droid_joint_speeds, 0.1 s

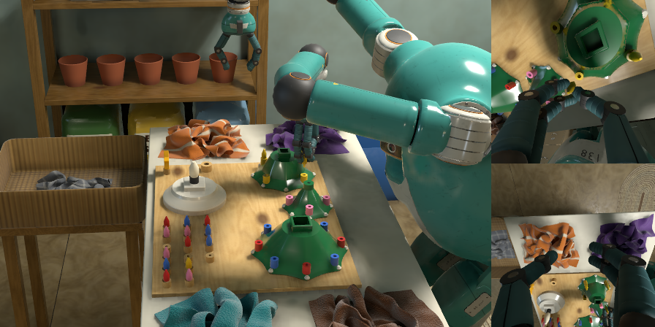R joints 117 105 -76 100 107 -98 -157, 462 -444 964, 0 0 -100, -100 -1 0, 47, tips 0 -32 145, 12 32 147, -12 31 147. L joints 129 14 -79 98 -80 98 -11, 323 -104 853, 5 24 -97, -53 -82 -23, 0, tips 0 7 144, 12 -13 148, -12 0 143. Torso joints 359. Base. Camera 631 1543 1714, -9 -88 -47, -100 9 1

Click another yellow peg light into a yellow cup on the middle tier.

[0.00, 0.00, 0.00, 0.01, 0.00, 0.00, 0.00, 0.63, 0.000, 0.000, 0.000, 0.000, 0.000, 0.000, 0.000, 0.000, 0.000, 0.00, -0.01, 0.00, 0.00, 0.00, 0.00, 0.01, 1.00, 0.000, 0.000, 0.000, 0.000, 0.000, 0.000, 0.000, 0.000, 0.000, 0.000, 0.000, 0.000, 0.00]
